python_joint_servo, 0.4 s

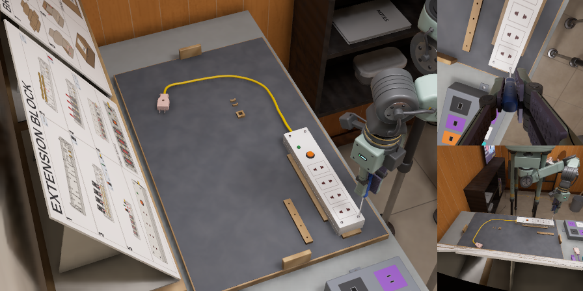R joints -107 110 72 120 62 93 48, 518 247 158, 2 -2 -100, -91 -41 -1, 14. Torso joints 605. Base. Camera 972 861 1124, -17 -63 -76, -96 28 -2
arm.servo_j([-1.864, 1.928, 1.258, 2.091, 1.089, 1.618, 0.840])
arm.gripper.move(0.014)
torso.move(0.605)
base.move(0.000, 0.000, 0.000)

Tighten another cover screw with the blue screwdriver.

arm.servo_j([-1.869, 1.943, 1.258, 2.108, 1.109, 1.602, -0.153])
arm.gripper.move(0.005)
